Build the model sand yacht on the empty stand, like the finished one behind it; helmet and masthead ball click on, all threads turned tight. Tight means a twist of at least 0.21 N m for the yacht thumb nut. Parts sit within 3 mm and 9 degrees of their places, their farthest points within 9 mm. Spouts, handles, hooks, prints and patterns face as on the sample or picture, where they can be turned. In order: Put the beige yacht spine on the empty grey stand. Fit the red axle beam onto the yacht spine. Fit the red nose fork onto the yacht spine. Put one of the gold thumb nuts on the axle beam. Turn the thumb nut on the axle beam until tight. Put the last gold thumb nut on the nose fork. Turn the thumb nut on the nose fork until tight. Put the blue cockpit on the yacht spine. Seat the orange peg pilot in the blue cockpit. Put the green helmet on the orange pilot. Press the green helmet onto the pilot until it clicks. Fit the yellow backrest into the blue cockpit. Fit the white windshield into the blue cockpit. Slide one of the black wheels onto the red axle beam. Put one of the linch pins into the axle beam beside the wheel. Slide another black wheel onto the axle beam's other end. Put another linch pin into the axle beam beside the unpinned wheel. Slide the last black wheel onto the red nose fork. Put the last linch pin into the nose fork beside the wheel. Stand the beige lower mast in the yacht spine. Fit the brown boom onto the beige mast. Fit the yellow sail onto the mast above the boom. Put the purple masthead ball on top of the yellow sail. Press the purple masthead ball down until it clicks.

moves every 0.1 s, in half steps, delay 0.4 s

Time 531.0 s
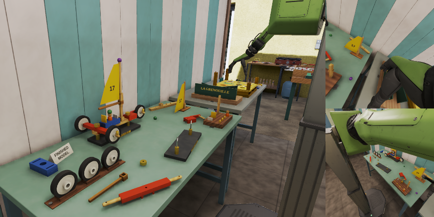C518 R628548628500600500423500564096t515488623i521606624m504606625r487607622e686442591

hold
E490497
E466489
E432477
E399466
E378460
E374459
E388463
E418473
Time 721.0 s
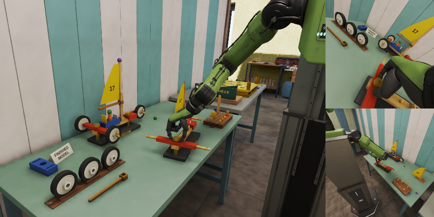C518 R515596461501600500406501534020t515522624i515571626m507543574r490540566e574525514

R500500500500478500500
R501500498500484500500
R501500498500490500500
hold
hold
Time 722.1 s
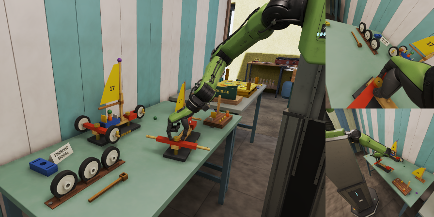C518 R515596461501600500400501504020t515522624i515571626m507543574r490540566e570515520

Rt502519494i503481493m500500497r500500497
Rt502521493i503479493m500500497r500500497
Rt502522493i503478493m500500497
Ri503478492m500500497r500500497
Rm500500497r500501497
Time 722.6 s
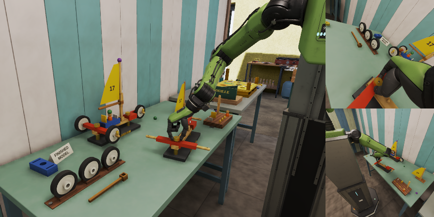C518 R515597461501600500400501504011t515529624i516565625m507543571r490540563e570515520

Rm500500497
hold
Rm500501497r500501498
hold
R501498503
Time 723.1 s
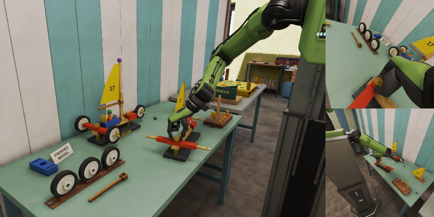C518 R515596461501600500400501504010t514529624i515564625m507543567r490540559e570515520

Rm500501499r500501499
hold
hold
R502498501500506500500
R502498501500510500500
R502498501500514500500
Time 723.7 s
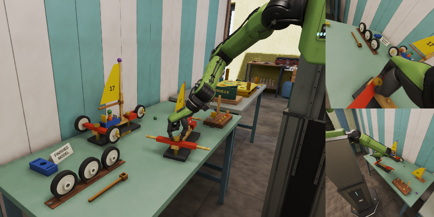C518 R515596461501600500400501504011t515529624i515564625m507545563r490543556e570515520

R502498501500516500500
R502498501500516500500
R502500501500514500500
R501500503500512500500t506522492i504479492
R501498503502510501500
R501498503502510501500
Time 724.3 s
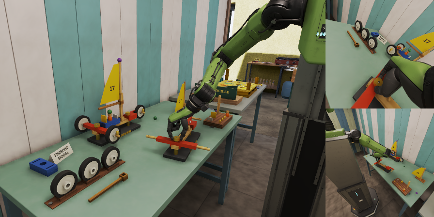C518 R515596461501600500401501512011t513529624i515564625m507545563r490543556e571517519

R502500501500508500500
R502500501500508500500
R502498501500508500500
R502498501500508500500t508522492
R502500501500508500500
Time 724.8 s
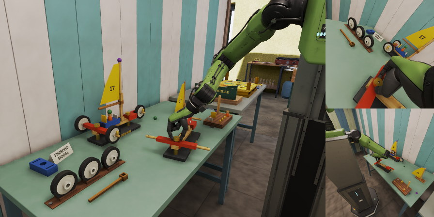C518 R515596461501600500402501522011t513529624i517564625m507545563r490543556e573520517

R502500501500510500500
R502498501500510500500t509523492
R502498501500508500500
R502498501500508500500
R502498501501510498500t511523492
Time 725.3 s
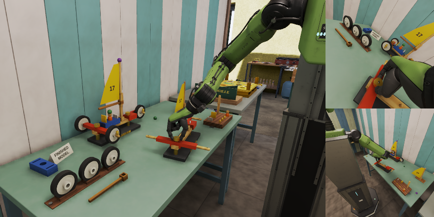C518 R515596461501600499404501528011t512529623i517564625m507545563r490543556e573522516

R502500501501510498500
hold
hold
R502498501500504500500t512523492i501480493
R502498501500506500500
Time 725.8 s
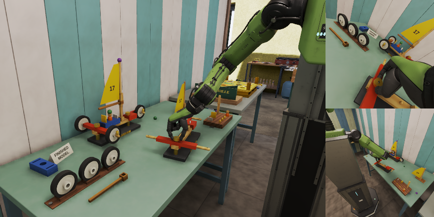C518 R515596461501600499406501535011t512529623i518564625m507545563r490543556e574524514

R503500499500508500500
R503500499500508500500
hold
hold
Rt510518495i501485495
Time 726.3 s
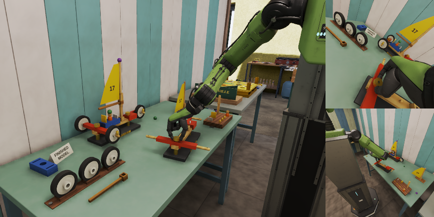C518 R515596461501600499408501538011t513528624i517564625m507545563r490543556e574525514

Rt503506499i500495499
Rt500499500i500501500
Rt500498500i500502500
Rt501497500i500503500
Rt501496500i500503500
Rt501495500i499505500m500499505r500498504
Rt501496500m500498507r500497506
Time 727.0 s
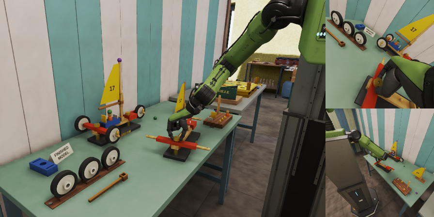C518 R515596461501600499409502541013t512528624i517566625m507545563r490543556e574526513

Ri498502500m500499508r500497507
Rt501499501i499500500m500500506r500499506
Rm499500504
Rm499500503r500501503
hold
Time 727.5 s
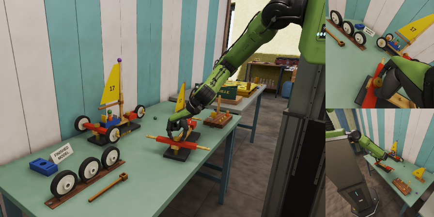C518 R515596461501600499409502541021t514522624i516572625m507544567r490541559e575526513

R500496500m500500501
R503480499501500503500
R501462498502500505500
R482452492505498509500
R457456482507496510500
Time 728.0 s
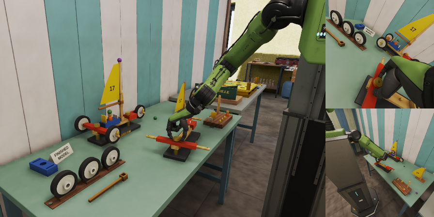C518 R515596461501600499409502541022t514521625i515572625m506543574r490540566e575526513

R428482469506492507500
R409508459504488502500
R404524451503486499500
R407526443501484498500
R413526435499480497500
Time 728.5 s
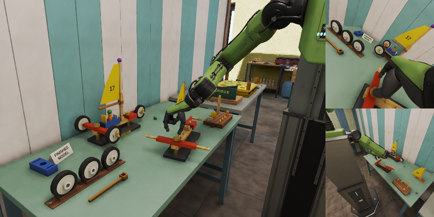C518 R509587459495600502408495539022t514521625i515572625m506543574r490540566e570523513

R419526427499478497500
R427524420497476496500
R436522415497476496500
R449516416497476496500
R460510424498478499500
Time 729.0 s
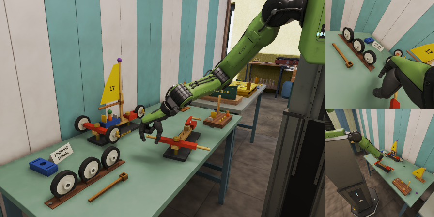C518 R485593444496600503403496525022t514521625i515572625m506543574r490540566e563537493

R472506441498484499500
R482504458498490499500
R490502478
R496500494499498502500
hold
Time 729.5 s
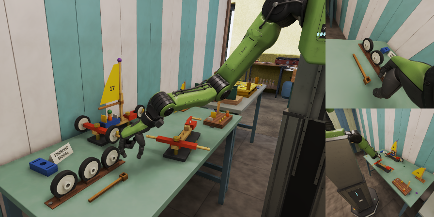C518 R471598423499600502400499505022t514521625i515572625m506543574r490540566e555543469

hold
R503498499500500500500 B501500501
B506500511
R500500500 B516500528
R498502495 B527501546
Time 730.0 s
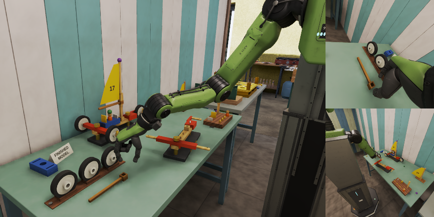C518 R469598419499600501400499502022t514521625i515572625m506543574r490540566e554543463

R496504491 B534502558
B536502561
B532502553
B523501539
B512500520
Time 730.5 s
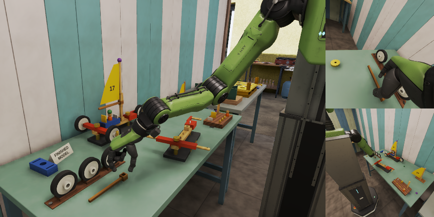C518 R468598403499600500400499495022t514521625i515572625m506543574r490540566e548543453

R502496507
R502498507
hold
hold
hold
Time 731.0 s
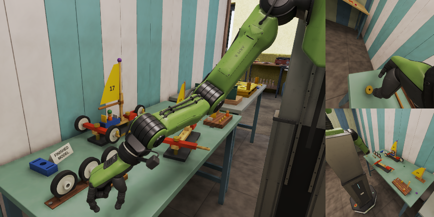C518 R466598362499600501402499478022t514521625i515572625m506543574r490540566e537543426

R500516497500498500500t501495500i500505500
R500530500498496499500t501494500i500506500
R501536498498496499500
R500532497
R500520497500498500500
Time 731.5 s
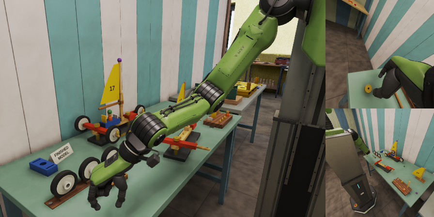C518 R466598364499600501402499478022t515521625i515572625m506543574r490540566e537543427

R500506500
R502500501500500500500
hold
R500500500
hold
